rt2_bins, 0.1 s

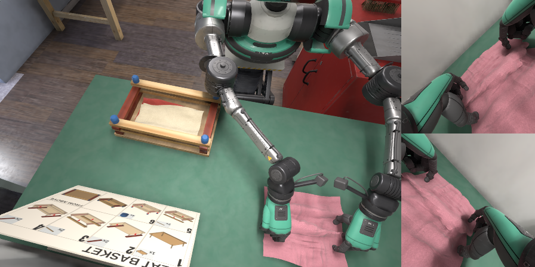R 755 37 815, -1 0 -100, 99 10 -1, 41, tips 15 10 125, 15 88 125, 6 44 74, -10 40 66, -21 39 60. L 770 226 815, 0 0 -100, -97 24 0, 38, tips 15 -10 124, 15 -83 125, 6 -43 74, -10 -40 66, -21 -39 60. Base. Camera 845 -183 1511, -48 -4 -88, -10 100 1

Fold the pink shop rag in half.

0 128 128 128 128 128 128 139 128 126 128 128 128 128 128 128 128 128 128 128 128 128 128 128 128 128 128 128 128 126 128 129 128 128 127 128 128 128 128 128 128 128 128 128 128 128 128 128
